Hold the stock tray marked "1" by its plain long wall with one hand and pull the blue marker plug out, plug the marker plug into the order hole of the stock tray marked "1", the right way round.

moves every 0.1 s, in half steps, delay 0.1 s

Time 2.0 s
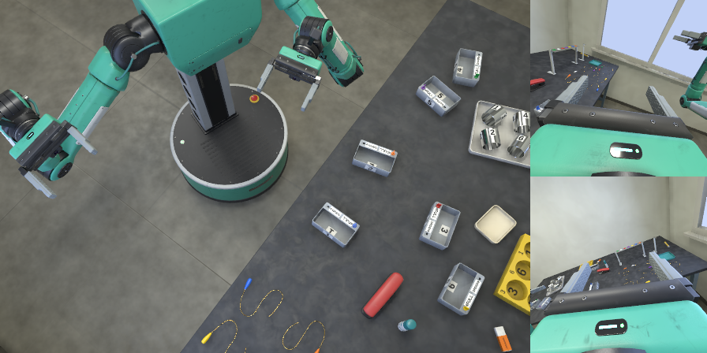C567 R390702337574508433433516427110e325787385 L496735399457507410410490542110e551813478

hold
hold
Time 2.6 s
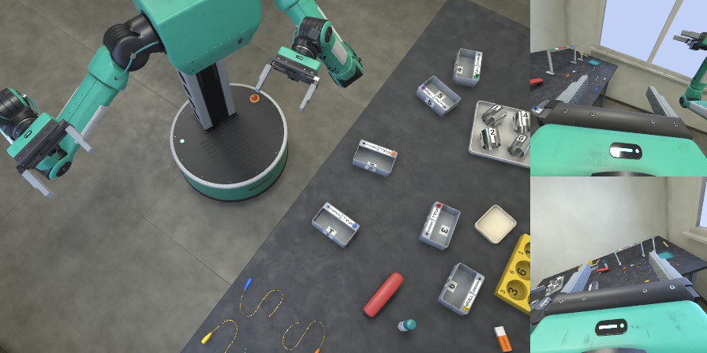C567 R389702338574508433433516428110e324787387 L495735399457507410410490543110e551813478

R505500504500500500496 L504500502500500500496
R522508506501500503500 L511504496503502499500
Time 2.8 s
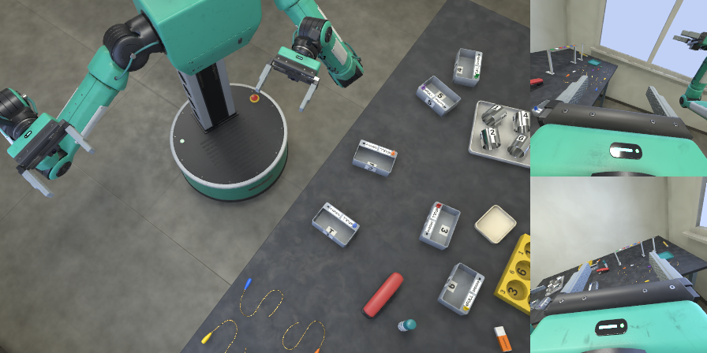C567 R389703337574508433433516428109e324787387 L496735399457507410410490543108e551813478

R544520506504500506493 L522512486504502495492
R571536505506498510500 L536522475508504493500
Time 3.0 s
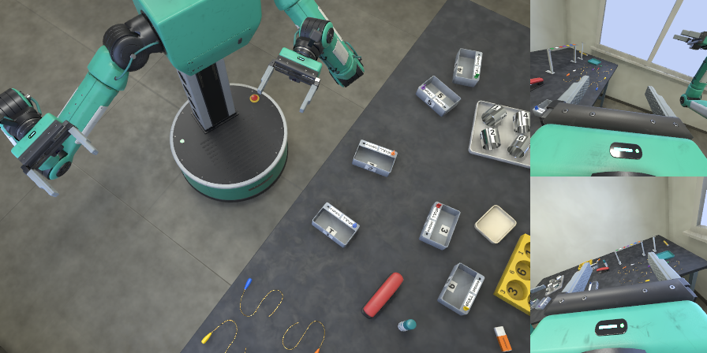C567 R392704338574509433433515428099e324787387 L497736398456509411410490543098e551813478

R591546509507498512493 L547528467511504492492
R600552508508498515500 L550530464511506490500
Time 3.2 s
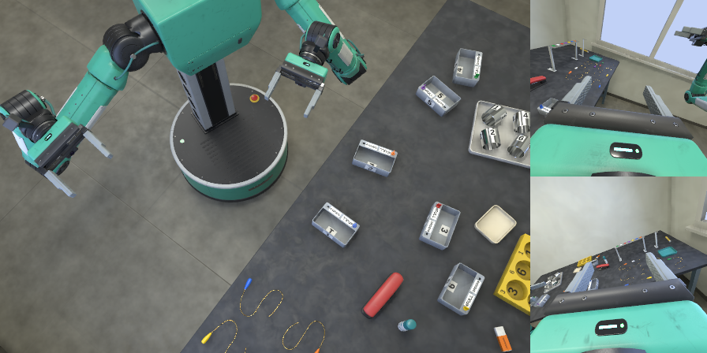C567 R400709338574514434433515428092e323785387 L501739394455513412411492544090e554812480

R600552508508498515493 L549530464511506490492
R599552508508496515500 L549532464511506490500
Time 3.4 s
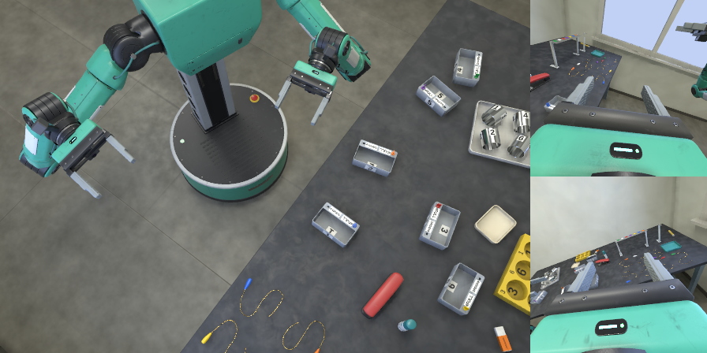C567 R411715338573520435432513428085e321782387 L506742390454519413411493546082e557810482

R599554508508496515493 L549534464512504488492
R591552509507498512500e512446470 L548532465511504490500
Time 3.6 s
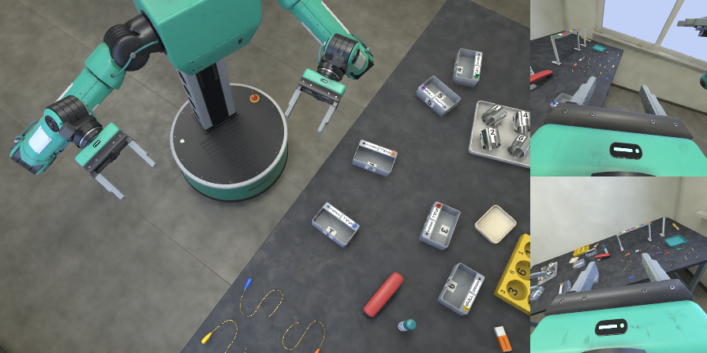C567 R422721339573526437432512427078e319775386 L512746386453524415412494547074e559808482

R587550509507498512493e555494446 L544530468511504490492
R590552506507496512500e588526433 L543534465513504491500
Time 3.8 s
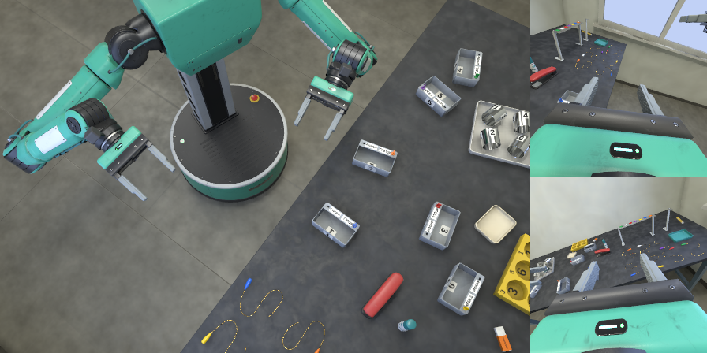C567 R431727339571532438432511428071e319768384 L516749382452529417413495549066e561806483

R595554506509496513493 L544534464513504491492
R598556509509498513500 L545536462511506490500
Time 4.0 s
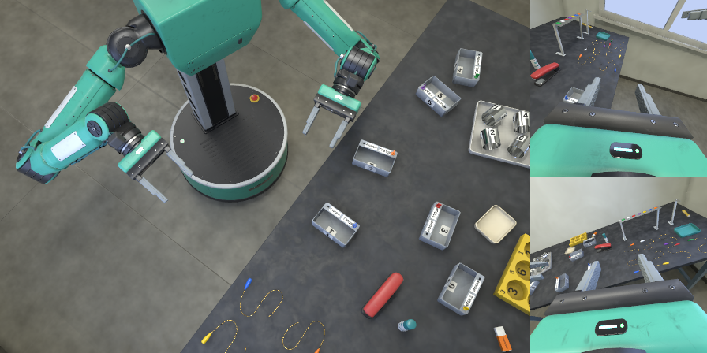C567 R440733339571537440432510427064e327770377 L521753378452535420413496550058e562804482

R598556509508498515493 L546536464511506490492
R596558508508498515500 L546538464511504490500
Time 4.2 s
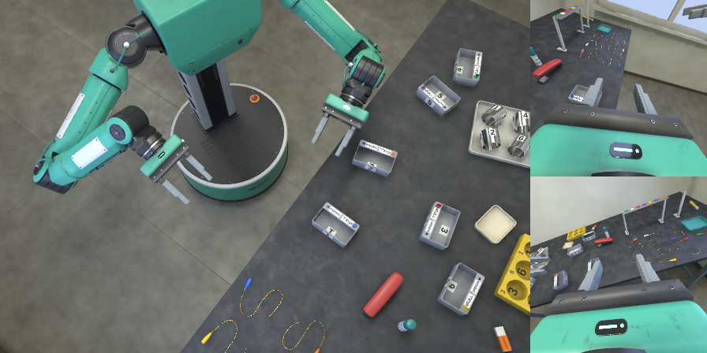C567 R451739340569543441432509427057e339773370 L526757373451541423415497552050e564802481

R594560508508498515493 L542540463511504490492e499482479
R592562507508498515500 L540542464512506488500e496482476
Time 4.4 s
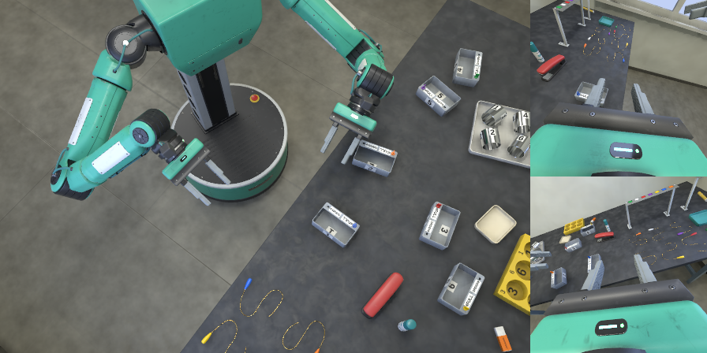C567 R461746340567548443432508427050e350776366 L531762369452546425415498553042e565799479

R590562506509498513493 L540542464512506488492
R590564506507498512500 L538542463511504490500
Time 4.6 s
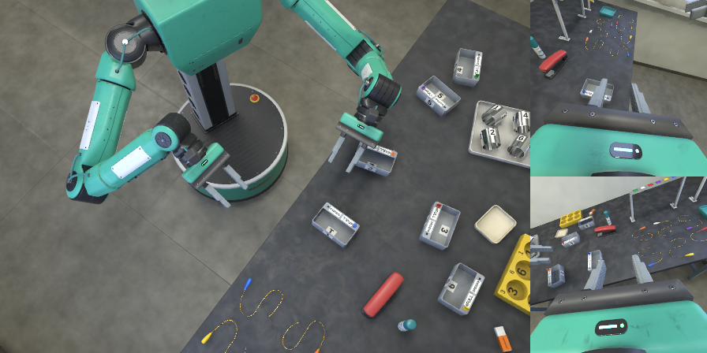C567 R471753340564554445433506426043e360778363 L535766365452551429417499555034e564798477

R590566506507498512493 L536544462511504490492
R589566505508498515500 L533546463512504488500
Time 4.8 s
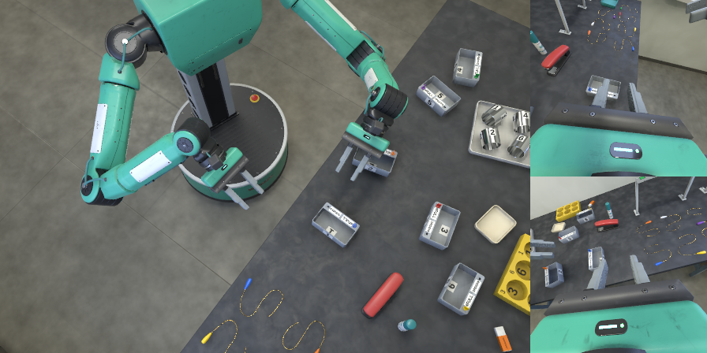C567 R481760340562558448433505426036e370781362 L539771360452556432418499557026e564795474

R585566503508498515494 L532548462512504488494
R583570502509496513500 L527550462511504490500
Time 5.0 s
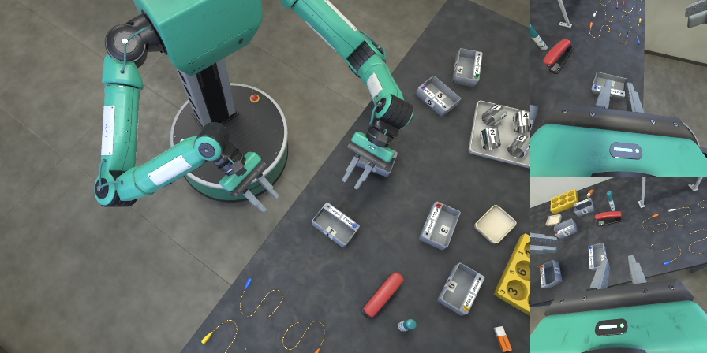C567 R490767340559564450433504426030e379783361 L543777356454561436419500558020e564792472

R581574501509496513500 L523552462511506490500
R580576501509498513500 L519556465514506489500
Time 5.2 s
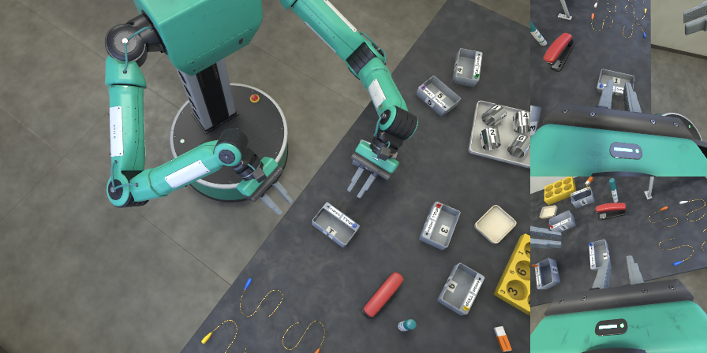C567 R499775340556568453434503425030e387784361 L546782352454565439420500560020e563790468

R575580501507498512500 L515556465512504488500
R567580499507498512500 L508556469511504490500
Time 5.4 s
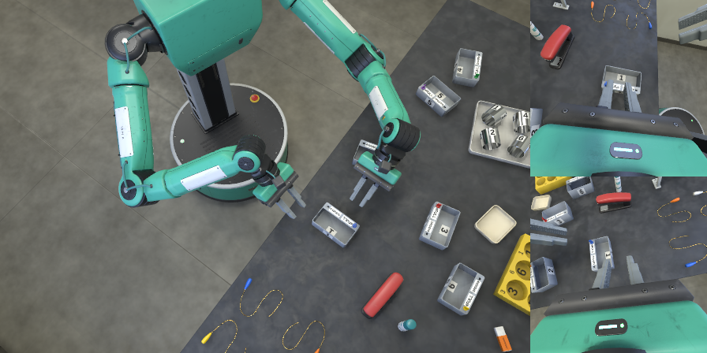C567 R508784340553572456434502425030e395786362 L548789348456570444421499562020e562787464

R557580496507498512500 L500554473511504490500
R543570494506498510500 L495546478509502491500
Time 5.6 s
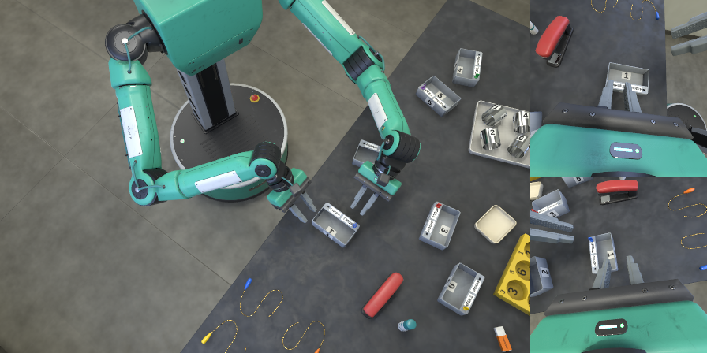C567 R515793340550576458435501424030e402788364 L548795344457574448422499563020e560785461

R527562495505498509500 L493538483506502492500
R515544496504500506500 L494526490505502494500
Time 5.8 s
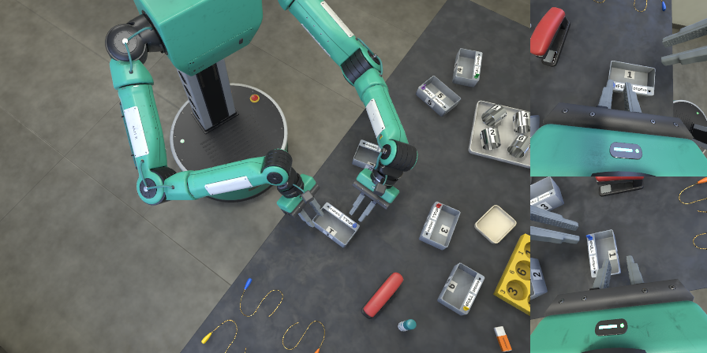C567 R519800339547579460435500424030e406789365 L548800342459577451423500564020e558784458

R508530497503500504500 L494516495
R503514499 L496506500501500498500
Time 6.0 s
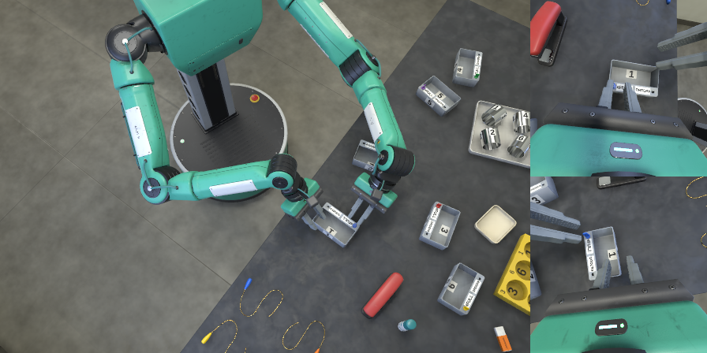C567 R520805338545581461435500424030e408790366 L547803340460578453424500565020e556784456

hold
R499498502500500500500 L499498502
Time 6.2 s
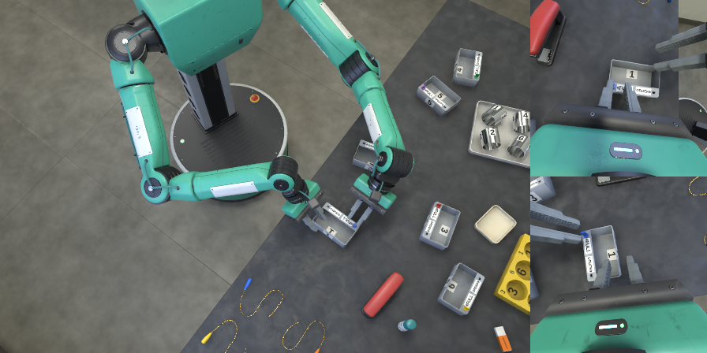C567 R521806338545581462435500424030e409790367 L547803340460579453424500565020e556784456

hold
hold
hold
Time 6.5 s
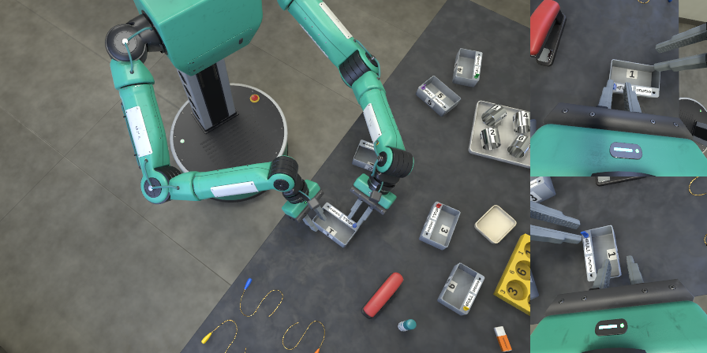C567 R521806338545581462435500424030e409790367 L547803340460579453424500564020e556784456

hold
R499496502 L498496504
R496494503 L496496505e493502492
Le491504491
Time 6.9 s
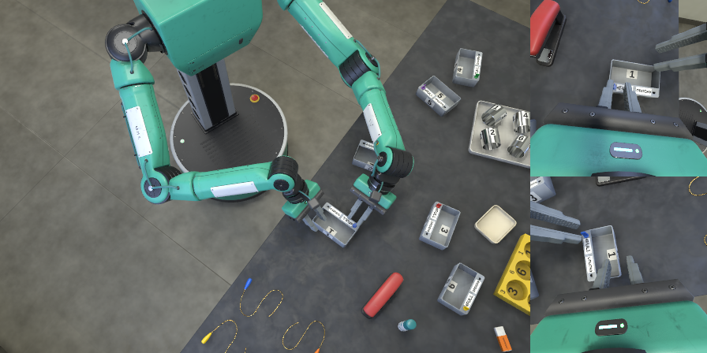C567 R521806338545581462435500424030e409790367 L547803340460579453424500564020e556784456

hold
R499498502 L499496502
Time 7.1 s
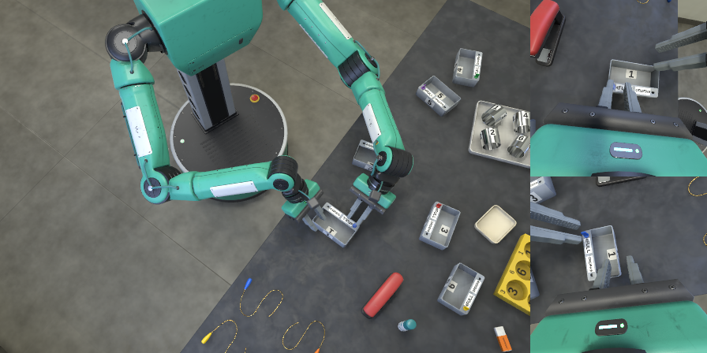C567 R520806338545581462435500424030e409790367 L547803340460579453424500564020e555784456

hold
R502502501 L499498502
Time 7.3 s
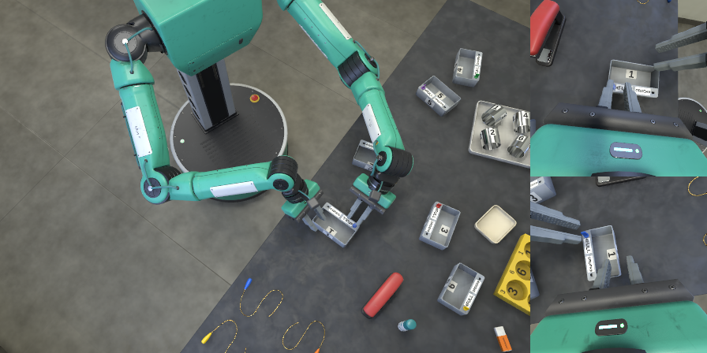C567 R520806338545581462435500424030e409790366 L547803340460579453424500564020e555785456

R512516499 L501502503
R518530495500498500500 L504506500
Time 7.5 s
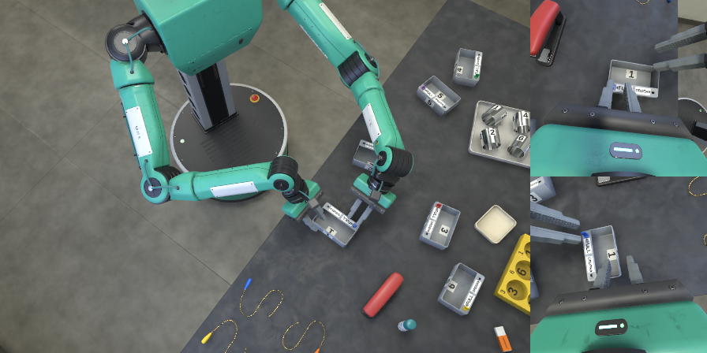C567 R521806338545581462435500424030e409790367 L547803340460579453424500564020e555784456

R518536495 L508512497
R511536496 L504516495500498500500
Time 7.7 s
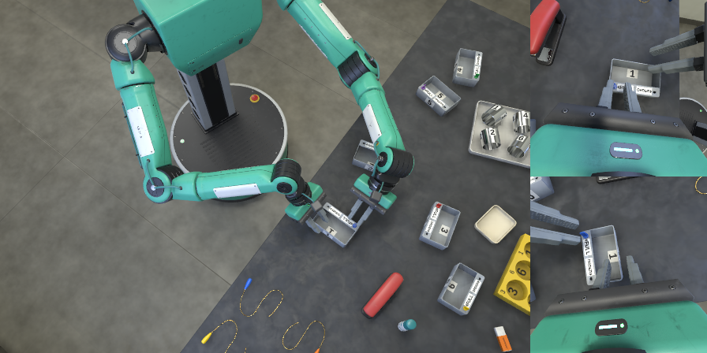C567 R523810337545581462436500423030e410791367 L548804340460579453424500564020e555785456

R504532500 L500516496
R501526503 L499514497
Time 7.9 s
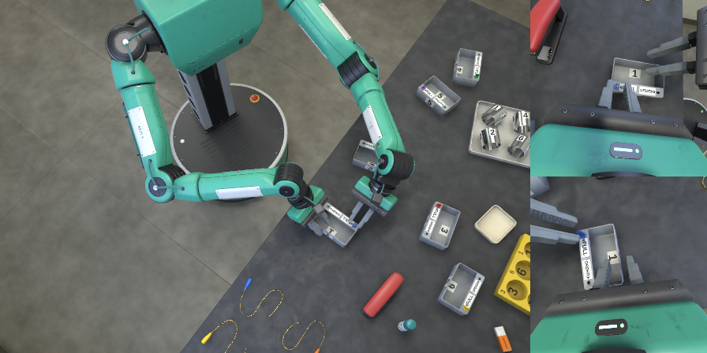C567 R524814337545581462436500423030e411793368 L548806339461579452423500564020e555785455

R499516502 L499510497500498500500
R499510502500498500470 L498508499
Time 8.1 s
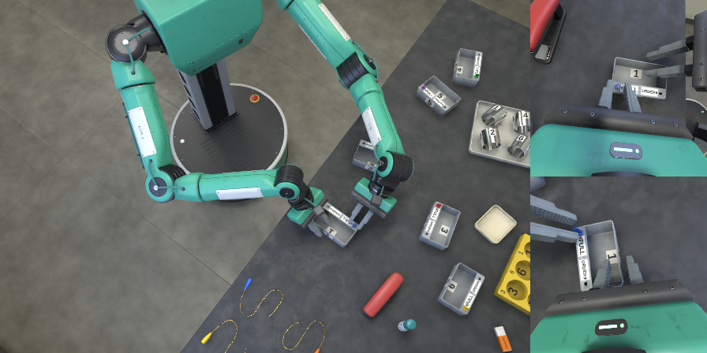C567 R524817337545581462436500423030e411794369 L548808339461579452423500564020e554785455

R499508502 L498504499
R499506502 L497502501
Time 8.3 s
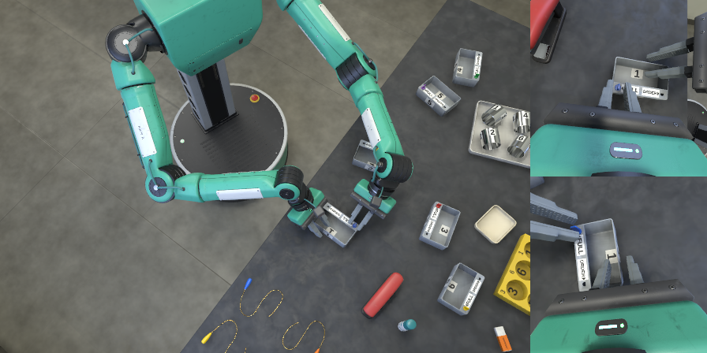C567 R524818337545581463437500423020e410794369 L548809338461579452423500563020e554785455

R499502502
hold
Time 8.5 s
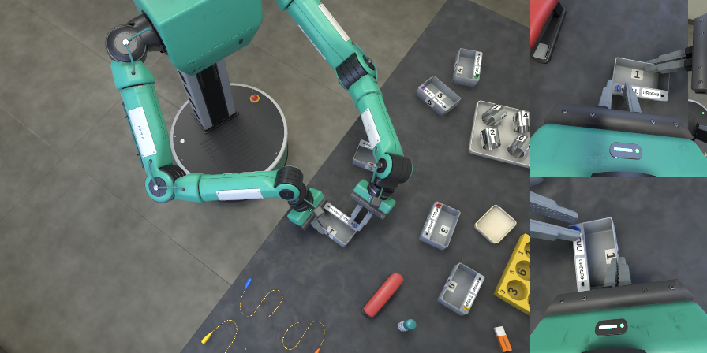C567 R524819337545581463437500423002e410795369 L548809338461579452423500563020e553785455

L499498502500500500480
hold
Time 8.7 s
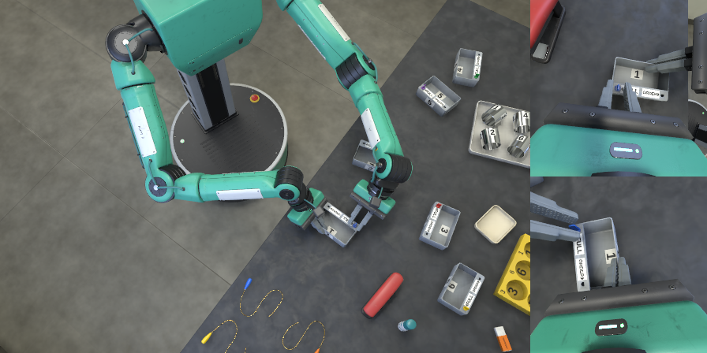C567 R524819337545581463437500423002e410795369 L548809338461579452422500563020e553786455

hold
hold
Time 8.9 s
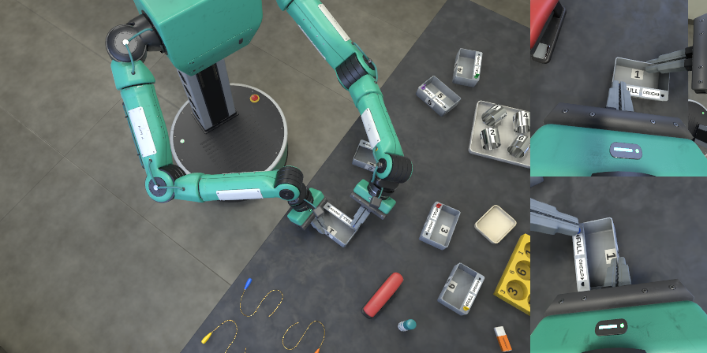C567 R524819337545581463437500423002e410795369 L548809338461579452422500563002e553785455

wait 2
R499504502 L499494502
L499488502
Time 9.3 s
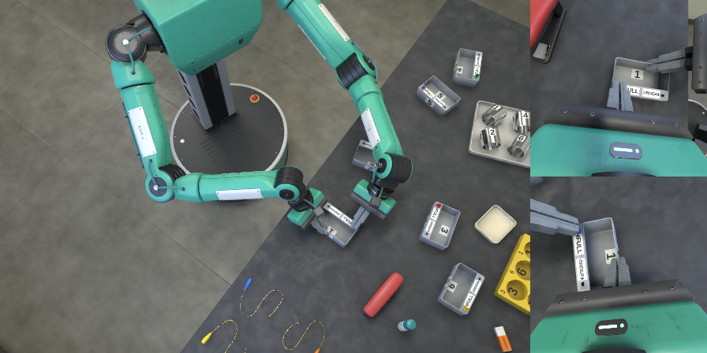C567 R524819337545581463437500423002e410795369 L548809338461579452422500563001e553785455

L499480502
L497476501500500500500
